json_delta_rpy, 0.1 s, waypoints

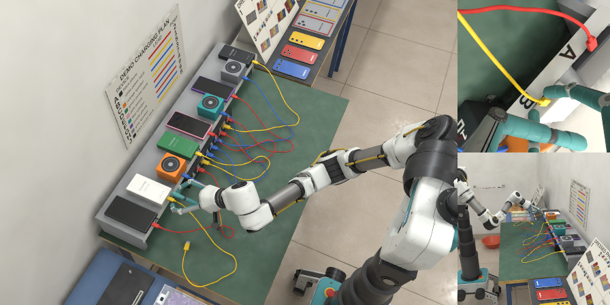R 670 69 121, 77 6 -64, 62 19 76, 49, tips 0 53 154, 17 11 199, -17 10 199. Base. Camera 223 572 1385, 25 -49 -83, -90 -44 -1

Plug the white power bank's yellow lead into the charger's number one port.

{"arm": {"position": {"x": -22.4, "y": 0.2, "z": 20.0}, "index": {"index_x": 0.0, "index_y": -0.2, "index_z": 0.1}, "middle": {"middle_x": 0.4, "middle_y": 0.3, "middle_z": -0.6}}, "base": {"forward": 0.1, "left": 0.3, "turn_left": 0.0}}
